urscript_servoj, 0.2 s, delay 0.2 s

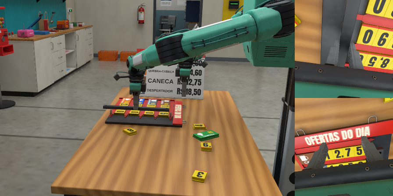R joints 53 27 -77 120 -122 102 85, 407 -51 990, 1 -1 -100, -3 100 -1, 70. L joints 74 19 -99 79 -103 74 66, 624 51 934, 0 0 -100, 4 -100 0, 19. Torso joints 798. Base. Camera 369 1495 1403, 13 -95 -28, -99 -14 1
servoj([0.9177, 0.4673, -1.3507, 2.1026, -2.1340, 1.7775, 1.4794]) # right
rq_move(93) # right
servoj([1.2976, 0.3230, -1.7215, 1.3732, -1.7935, 1.2880, 1.1433]) # left
rq_move(211) # left
set_torso([0.798])
set_base([0.000, 0.000, 0.0000])

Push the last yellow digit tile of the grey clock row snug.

servoj([1.2842, 0.2910, -1.7293, 1.3945, -1.8143, 1.2888, 1.2009]) # left
rq_move(238) # left
